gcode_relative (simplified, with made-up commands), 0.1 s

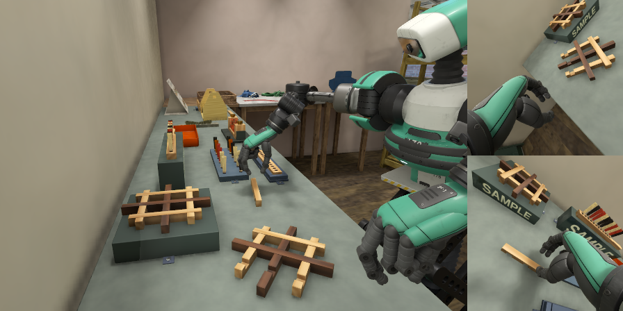R 485 -247 78, 1 0 -100, 95 -31 1, 29, tips 15 25 125, 24 69 125, 7 69 126, -10 40 66, -22 39 59. L 543 282 129, -1 0 -100, -86 51 0, 27, tips 15 -26 124, 24 -68 125, 6 -68 125, -10 -40 66, -21 -39 60. Base. Camera 859 486 396, -36 -88 -31, -92 38 -1

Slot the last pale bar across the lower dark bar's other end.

T1 G91 G1 X-1.9 Y-3.7 Z-4.0 A-0.1 B0.3 C-0.3 S28.7
T2 G91 G1 X0.0 Y0.0 Z0.0 A0.0 B0.0 C0.0 S27.3
